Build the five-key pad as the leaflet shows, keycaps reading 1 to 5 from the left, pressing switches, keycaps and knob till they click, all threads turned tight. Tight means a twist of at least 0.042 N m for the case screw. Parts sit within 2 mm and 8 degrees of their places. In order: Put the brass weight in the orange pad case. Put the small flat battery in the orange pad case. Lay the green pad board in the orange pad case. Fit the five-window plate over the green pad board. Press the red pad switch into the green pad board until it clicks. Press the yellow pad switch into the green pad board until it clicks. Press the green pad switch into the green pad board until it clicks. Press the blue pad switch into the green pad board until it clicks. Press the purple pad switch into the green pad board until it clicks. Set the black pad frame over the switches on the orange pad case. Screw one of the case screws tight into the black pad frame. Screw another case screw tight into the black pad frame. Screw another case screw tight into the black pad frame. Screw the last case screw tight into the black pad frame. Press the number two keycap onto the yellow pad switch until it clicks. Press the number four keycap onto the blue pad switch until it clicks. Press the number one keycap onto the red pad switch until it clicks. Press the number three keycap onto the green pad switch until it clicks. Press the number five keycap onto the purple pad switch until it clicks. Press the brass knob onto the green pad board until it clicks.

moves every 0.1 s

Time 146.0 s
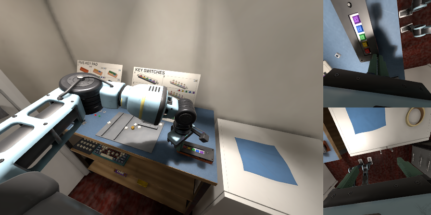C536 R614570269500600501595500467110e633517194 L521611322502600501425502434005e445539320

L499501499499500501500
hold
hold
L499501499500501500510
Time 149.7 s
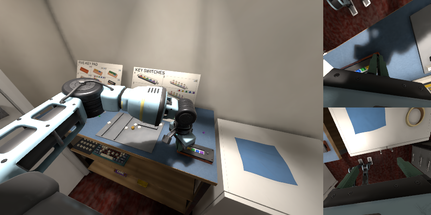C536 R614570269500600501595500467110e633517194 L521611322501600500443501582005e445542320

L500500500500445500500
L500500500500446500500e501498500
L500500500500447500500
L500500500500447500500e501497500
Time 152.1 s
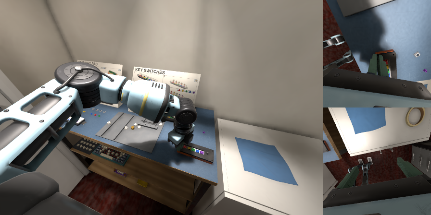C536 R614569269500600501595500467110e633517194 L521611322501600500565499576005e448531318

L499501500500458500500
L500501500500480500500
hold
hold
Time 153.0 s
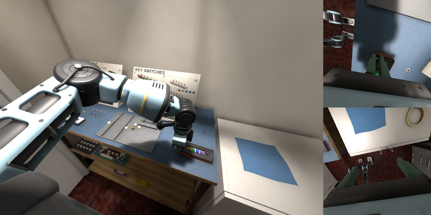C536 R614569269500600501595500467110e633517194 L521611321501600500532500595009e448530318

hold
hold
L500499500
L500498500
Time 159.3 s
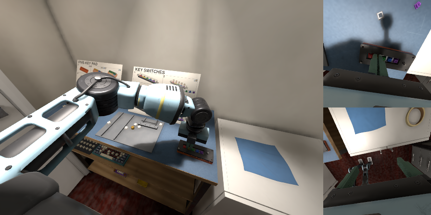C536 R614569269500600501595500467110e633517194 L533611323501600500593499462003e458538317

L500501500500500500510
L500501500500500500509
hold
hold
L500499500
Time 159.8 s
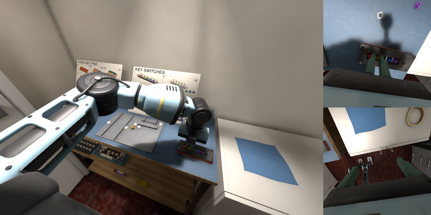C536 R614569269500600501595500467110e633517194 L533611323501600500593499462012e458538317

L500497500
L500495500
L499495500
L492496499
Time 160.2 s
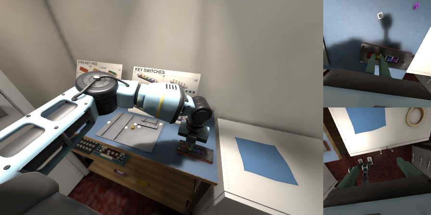C536 R614569269500600501595500467110e633517194 L532610323501600500593499463012e458537317

L483498498
L478499497e479492503
L476500497
L481500498
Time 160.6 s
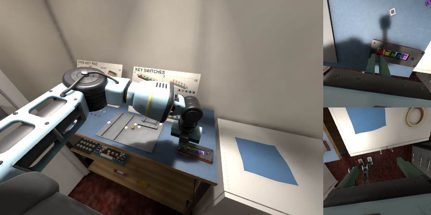C536 R614569269500600501595500467110e633517194 L524609322501600501593499462012e449535319

L489502498
L496502499
L499503500
hold
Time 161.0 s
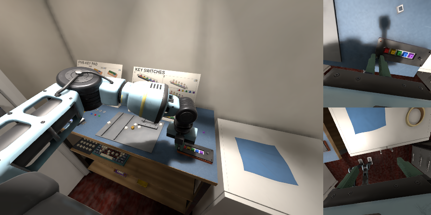C536 R614569269500600501595500467110e633517194 L521610321501600500593499462012e446535319

hold
hold
hold
L500500500500496500500
L500501500500477500500
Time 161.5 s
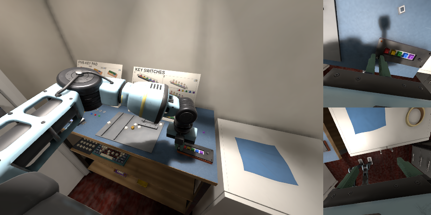C536 R614569269500600501595500467110e633517194 L521610322501600500595499469012e446535319

L500501500500457500500e501495499
L500501500500448500500
L500500500500446500500
L500501500500446500500e502495499
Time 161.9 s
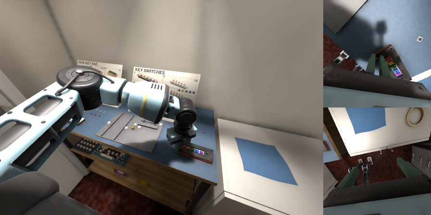C536 R614569269500600501595500467110e633517194 L521611322501600500589499545012e447534319

L500500500500446500500
L500499500500446500500e501494499
L500500500500450500500
L500500500500469500500
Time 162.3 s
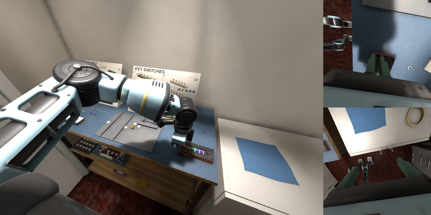C536 R614568269500600501595500467110e633516194 L521609321501600500534500594012e448530318

hold
L500500500500499500500
hold
L500500500500500500488
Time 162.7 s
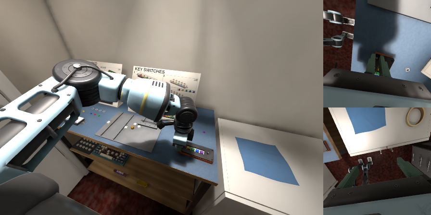C536 R614568269500600501595500467110e633516194 L521609321501600500531500595010e448530318

hold
hold
hold
L500500500500504500500
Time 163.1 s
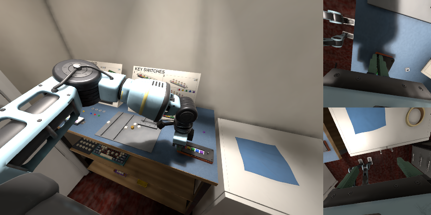C536 R614568269500600501595500467110e633516194 L521609321501600500531500595005e448530318

L500501500500523500500e500501500
L500501500500543500500
L500501500500553500500e498505501
L500501500500554500500
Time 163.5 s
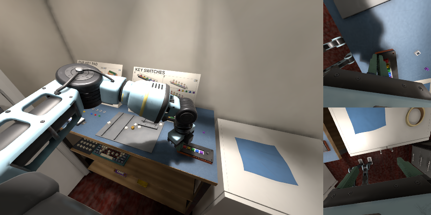C536 R614569269500600501595500467110e633517194 L521611322501600500582499557005e447533319

L500501500500555500500e498505501
L500501500500554500500
L500501500500554500500
L500501500500554500500e498505501
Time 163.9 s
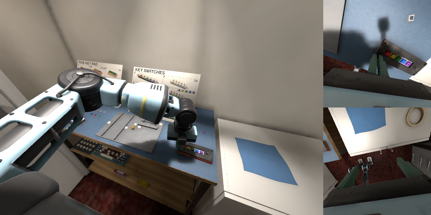C536 R614569269500600501595500467110e633517194 L521611322501600500597499477005e446536319

L500501500500554500500
L500501500500554500500e500502500
L500501500500555500500
L500501500500555500500
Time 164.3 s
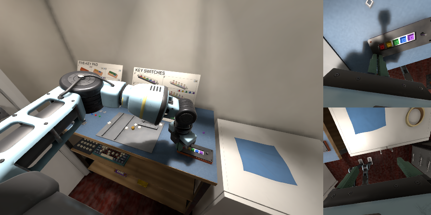C536 R614570269500600501595500467110e633517194 L521612322501600500549500413005e446538320

L500501500500554500500
L500501500500554500500e499503501
L500501500500554500500
L500501500500554500500e500501500
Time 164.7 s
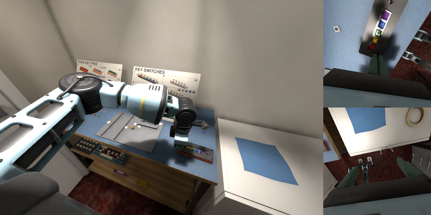C536 R614569269500600501595500467110e633517194 L521610321501600500469500405005e445539320

L500501500500555500500
L500501500501554500500
L500501500501554500500e500502500
L500501500500554500500
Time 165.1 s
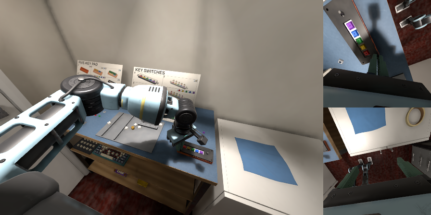C536 R614570269500600501595500467110e633517194 L521611322501600500409501458005e445540320

L500501500500554500500
L500500500500555500500e500504501
L500500500500555500500
L500500500500555500500e500501500
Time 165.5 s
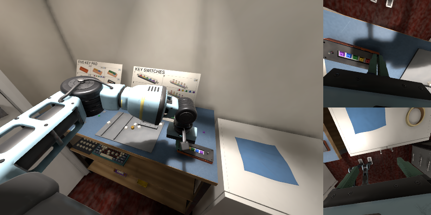C536 R614569269500600501595500467110e633517194 L521610321501600500408501539005e445541320

L500500500501554500500
L500500500501555500500
L500500500500554500500e500500500
L500500500500551500500
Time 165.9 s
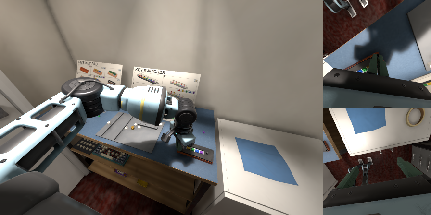C536 R614569269500600501595500467110e633517194 L521611322501600500466500594005e445542320

L501500500500532500500
hold
hold
L500500500500500500500
hold
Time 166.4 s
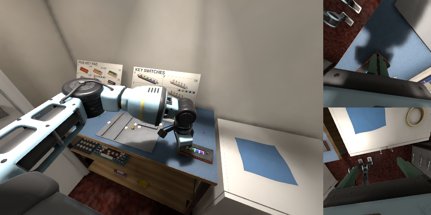C536 R614569269500600501595500467110e633517194 L521611322501600500484500599005e445543320

L500500500500500500510
L501500500500500500507
hold
L500500500
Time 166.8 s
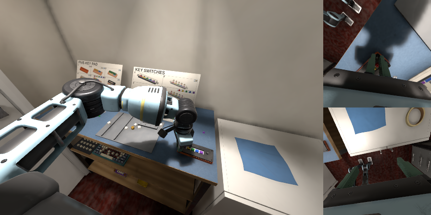C536 R614569269500600501595500467110e633517194 L521611322501600500484500599012e445543320

L499500500500496500500
L500500500500477500500
L500500500500456500500e501498500
L500500500500448500500
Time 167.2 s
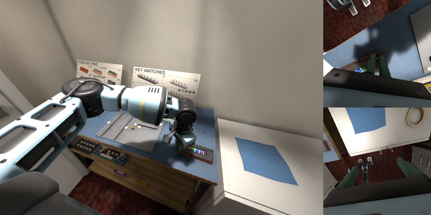C536 R614569269500600501595500467110e633517194 L521611322501600500443500582012e445542320

L500500500500447500500e501498500
L500500500500446500500
L500500500500446500500e501497500
L500500500500446500500
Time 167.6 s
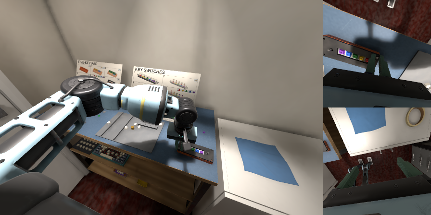C536 R614569269500600501595500467110e633516194 L521610321501600500401501514012e445541320

L500500500500446500500e500495499
L500500500500445500500
L500501500500446500500
L499502499500445500500e500498500
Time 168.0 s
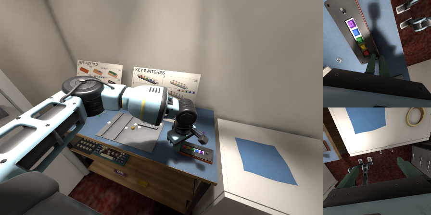C536 R614570269500600501595500467110e633517194 L521611322501600500423501436012e446541320

L500499500500446499500
L500499500500446500500e501496500
L500500500500445500500
L500500500500446500500e502495499
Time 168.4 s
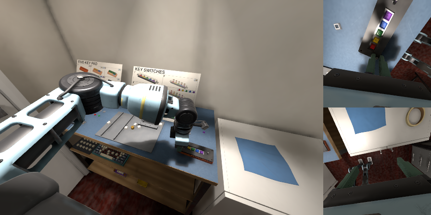C536 R614569269500600501595500467110e633517194 L521610321501600500495501400012e446539320

L500499501500446500500
L500500500500446500500
L499502499499445500500e500498500
L500500500500446499500
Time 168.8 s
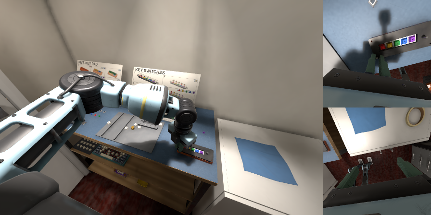C536 R614569269500600501595500467110e633517194 L521611322501600500570499429012e446537319

L500500500500446500500e502493499
L500499500500446500500
L500499500500446500500
L500500500500445500500e502495499
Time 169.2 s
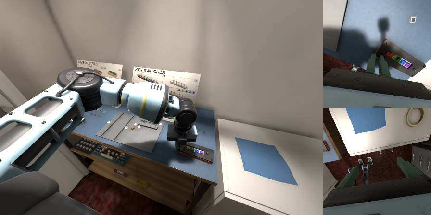C536 R614569269500600501595500467110e633517194 L521611321501600500600499504012e447535319

L500501501500445500500
L500500500500446500500
L500500499500446500500e502495499
L500500500500446500500
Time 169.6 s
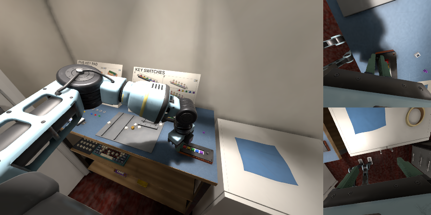C536 R614569269500600501595500467110e633517194 L521611322501600500565500576012e447533319

L500500500500449500500e503492498
Re500501500 L500500500500468500500
hold
L499502500500499500500
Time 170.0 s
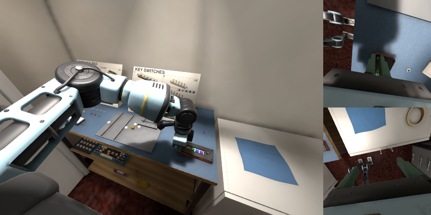C536 R614569269500600501595500467110e633517194 L521611321501600500531500595012e448531318

hold
L500501500500500500488
L500500500
hold
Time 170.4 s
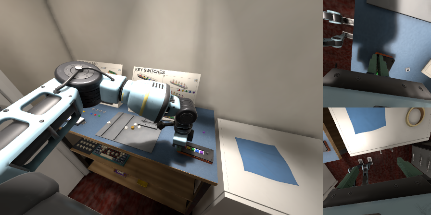C536 R614569269500600501595500467110e633517194 L521611322501600500531500595005e448531318

hold
L500500500500504500500
L500500500500523500500
L500500500500544500500e498504501
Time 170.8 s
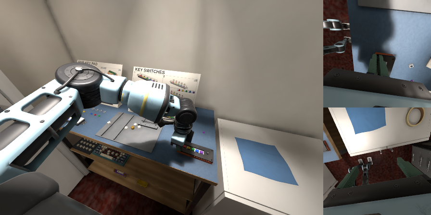C536 R614569269500600501595500467110e633517194 L521611322501600500553499585005e447532318

L500500500500553500500
L500500500500554500500e498505501
L500500500500554500500
L500500500500554500500e499502500
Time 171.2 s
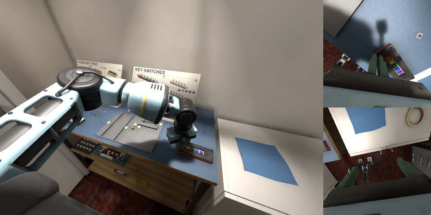C536 R614569269500600501595500467110e633517194 L521611322501600500598499518005e447535319

L500500500500554500500
L500500500500554500500
L500500499500555500500
L500500499500554500500e499503501
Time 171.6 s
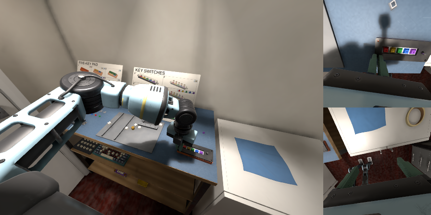C536 R614570269500600501595500467110e633517194 L521612322501600500580499440005e446538319

L500500499500554500500
L500500500500555500500e500504501
L500500500500555500500
L500500500500554500500e500502500
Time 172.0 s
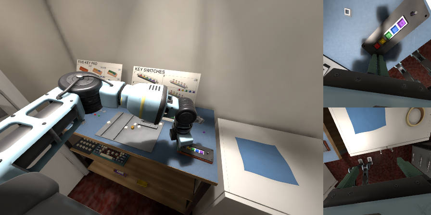C536 R614568269500600501595500467110e633517194 L521610321501600500509500400005e445538319

L500500500500554500500
L500500500500555500500
L500500500500554500500e500501500
L500500500500554500500
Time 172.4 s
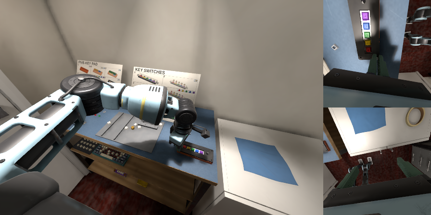C536 R614569269500600501595500467110e633517194 L521611322501600500433500426005e445540320

L500500500501555500500
L500500500501555500500e500501500
L500500500500555500500
L500500500500554500500
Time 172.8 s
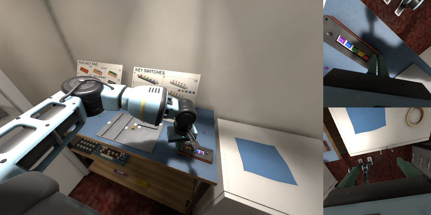C536 R614570269500600501595500467110e633517194 L521612322501600500400501500005e445541320

L500500500500554500500e500501500
L501500500500554500500
L501500500500554500500
L500500500500555500500
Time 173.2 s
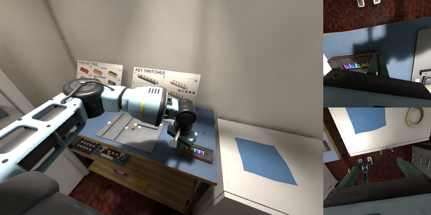C536 R614570269500600501595500467110e633517194 L521612322501600500433500574005e445543320

L500499500500554500500e500499500
L501499500500550500500
L501499500500532500500
hold
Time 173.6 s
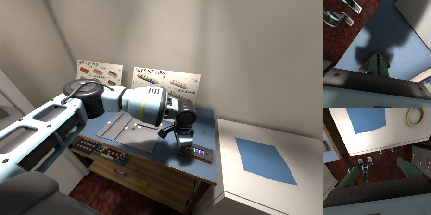C536 R614570269500600501595500467110e633517194 L521612322501600500485500599005e445543320

hold
hold
L500500500500500500510
L500500500500500500507
hold
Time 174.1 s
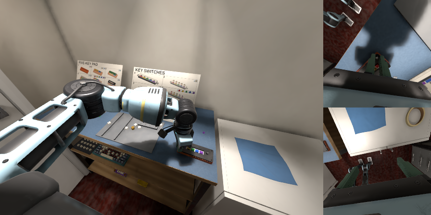C536 R614570269500600501595500467110e633517194 L521612322501600500485500599012e445543320

hold
L500500500500488500500
L500500500500466500500
L500500500500451500500e500496500
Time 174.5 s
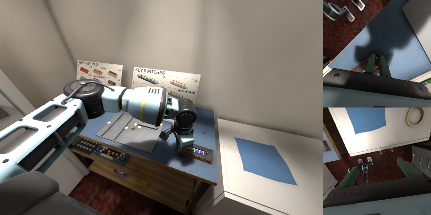C536 R614570269500600501595500467110e633517194 L521612322501600500462500592012e445544320

L500500500500446500500
L500499500500445500500
L500500500500446500500e500497500
L500501500500445500500
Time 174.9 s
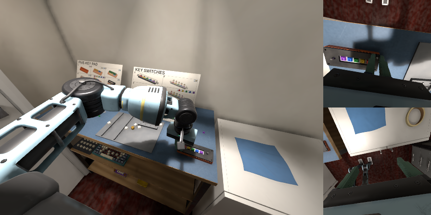C536 R614569269500600501595500467110e633517194 L521611322501600500406501534012e445541320

L500500499500446500500e500497500
L500499500500445500500
L500500500500446500500e501495499
L500500500500445500500
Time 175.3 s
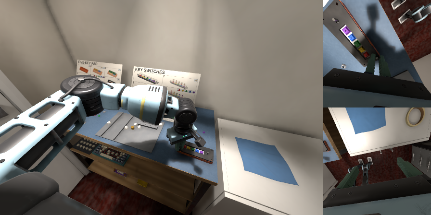C536 R614569269500600501595500467110e633517194 L521611322501600500411501454012e445540320

L500500500500446500500
L499502500500446500500e500497500
L500499501500445500500
L500499500500446500500
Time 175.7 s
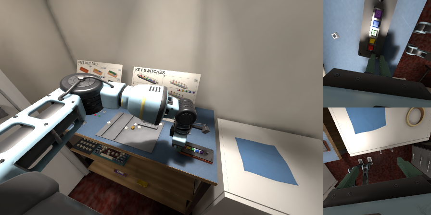C536 R614569269500600501595500467110e633517194 L521611322501600500474501403012e446539320

L500500500500446500500e501495499
L500500500500445500500
L500500500500446500500
L499501499499445500500e500497500
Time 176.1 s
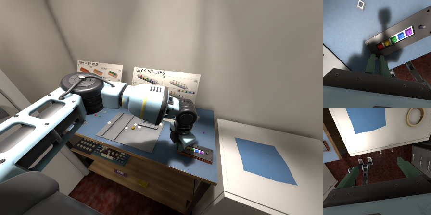C536 R614570269500600501595500467110e633517194 L521612322500600500554500416012e446539320

L500500500500446499500
L500499500500446500500e502494499
L500499500500445500500
L500500500500446500500
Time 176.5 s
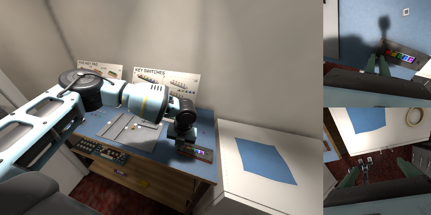C536 R614570269500600501595500467110e633517194 L521611322501600500599499484012e447536319

L500501500500446500500e501495499
L500500500500445500500
L500500500500445500500
L500501500500446500500e502494499
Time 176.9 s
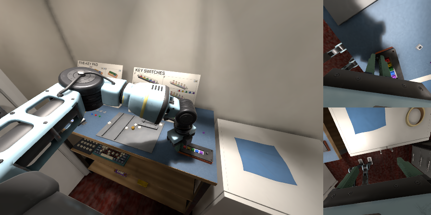C536 R614570269500600501595500467110e633517194 L521612322501600500579500561012e447535319

L500500500500446500500
L500499500500459500500
L500499500500480500500
hold
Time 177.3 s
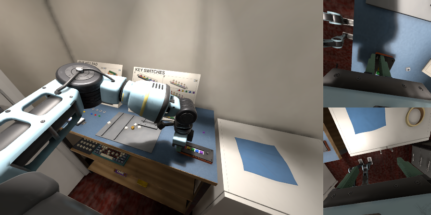C536 R614569269500600501595500467110e633517194 L521611322501600500532500595012e448532319

hold
hold
L500500500500500500488
hold
hold
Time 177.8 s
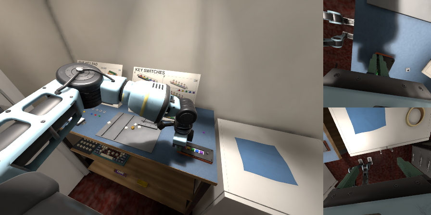C536 R614569269500600501595500467110e633517194 L521611322501600500531500595005e448532319

hold
L500500500500513500500
L500500500500535500500e500500500
L500500500500549500500
